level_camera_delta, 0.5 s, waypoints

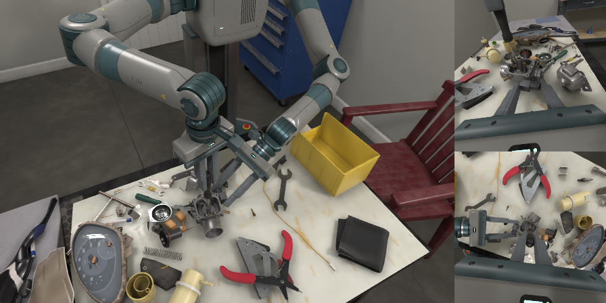R -45 605 455, 0 100 0, -76 0 -65, 19. L -13 766 525, -68 52 -51, -60 -1 80, 54. Camera 815, 0 74 68, 100 -1 0

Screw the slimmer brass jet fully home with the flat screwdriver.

R502500505500376500481 L499500499499501500494
